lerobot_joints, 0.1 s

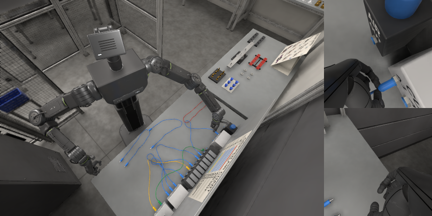R joints -45 59 19 124 47 -52 76, 342 -362 137, 3 52 -85, 72 -60 -34, 10, tips 14 23 90, 15 55 92, 6 36 63, -8 34 55, -18 33 50. L joints 35 51 -45 52 71 -55 108, 544 471 52, 48 -56 -68, 20 -68 70, 0, tips 12 -33 89, 17 -46 92, 6 -38 53, -9 -36 47, -18 -35 43. Torso joints 932. Base. Camera 623 -96 1160, -38 26 -89, 53 85 2
{"right_j1.pos": -44.8, "right_j2.pos": 59.1, "right_j3.pos": 18.8, "right_j4.pos": 123.9, "right_j5.pos": 47.1, "right_j6.pos": -52.5, "right_j7.pos": 75.7, "right_grip.pos": 12, "right_thumb_x.pos": 14.4, "right_thumb_y.pos": 23.3, "right_thumb_z.pos": 90.3, "right_index_x.pos": 14.8, "right_index_y.pos": 55.4, "right_index_z.pos": 91.9, "right_middle_x.pos": 5.5, "right_middle_y.pos": 36.3, "right_middle_z.pos": 62.7, "right_ring_x.pos": -8.4, "right_ring_y.pos": 33.7, "right_ring_z.pos": 55.5, "right_little_x.pos": -18.2, "right_little_y.pos": 32.6, "right_little_z.pos": 50.2, "left_j1.pos": 34.8, "left_j2.pos": 50.7, "left_j3.pos": -44.7, "left_j4.pos": 51.9, "left_j5.pos": 70.7, "left_j6.pos": -54.7, "left_j7.pos": 108.2, "left_grip.pos": 0, "left_thumb_x.pos": 11.6, "left_thumb_y.pos": -33.2, "left_thumb_z.pos": 89.4, "left_index_x.pos": 16.8, "left_index_y.pos": -46.4, "left_index_z.pos": 91.9, "left_middle_x.pos": 5.8, "left_middle_y.pos": -38.2, "left_middle_z.pos": 52.9, "left_ring_x.pos": -8.7, "left_ring_y.pos": -36.4, "left_ring_z.pos": 47.1, "left_little_x.pos": -18.2, "left_little_y.pos": -34.9, "left_little_z.pos": 42.7, "t1.pos": 931.8, "forward.pos": 0.0, "left.pos": 0.0, "turn_left.pos": 0.0}

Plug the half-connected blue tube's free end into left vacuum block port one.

{"right_j1.pos": -44.3, "right_j2.pos": 59.3, "right_j3.pos": 18.4, "right_j4.pos": 123.7, "right_j5.pos": 47.1, "right_j6.pos": -52.5, "right_j7.pos": 75.9, "right_grip.pos": 13, "right_thumb_x.pos": 14.4, "right_thumb_y.pos": 24.0, "right_thumb_z.pos": 90.3, "right_index_x.pos": 14.6, "right_index_y.pos": 55.3, "right_index_z.pos": 92.1, "right_middle_x.pos": 5.5, "right_middle_y.pos": 36.4, "right_middle_z.pos": 62.0, "right_ring_x.pos": -8.4, "right_ring_y.pos": 34.1, "right_ring_z.pos": 55.4, "right_little_x.pos": -18.1, "right_little_y.pos": 32.6, "right_little_z.pos": 50.2, "left_j1.pos": 35.2, "left_j2.pos": 50.4, "left_j3.pos": -44.7, "left_j4.pos": 51.4, "left_j5.pos": 70.7, "left_j6.pos": -54.6, "left_j7.pos": 107.8, "left_grip.pos": 0, "left_thumb_x.pos": 15.6, "left_thumb_y.pos": -39.2, "left_thumb_z.pos": 86.4, "left_index_x.pos": 17.0, "left_index_y.pos": -38.2, "left_index_z.pos": 86.7, "left_middle_x.pos": 5.8, "left_middle_y.pos": -37.2, "left_middle_z.pos": 53.9, "left_ring_x.pos": -9.1, "left_ring_y.pos": -36.7, "left_ring_z.pos": 46.8, "left_little_x.pos": -18.0, "left_little_y.pos": -35.1, "left_little_z.pos": 43.1, "t1.pos": 931.9, "forward.pos": 0.0, "left.pos": 0.0, "turn_left.pos": 0.0}
